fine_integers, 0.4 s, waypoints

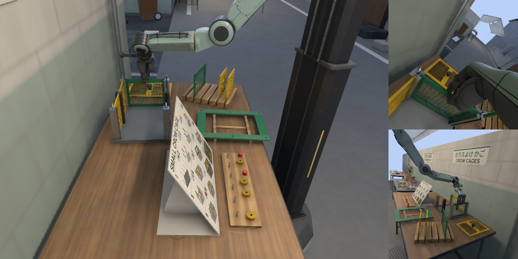R 592 -383 171, -3 -6 -100, -22 -97 6, 0, tips 19 44 148, 31 63 150, 7 64 150, -13 51 67. Base. Camera 722 952 737, -24 -80 -55, -96 27 3
59226,-38259,17099,30607,-3455,-307,9,1948,4408,14821,3116,6277,14962,677,6377,14980,-1347,5136,6749,0,0,0

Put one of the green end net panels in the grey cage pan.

59226,-38259,16499,30600,-3454,-261,15,2247,6308,14121,2815,5275,14561,677,5477,14480,-1342,5054,6802,-14,1,13
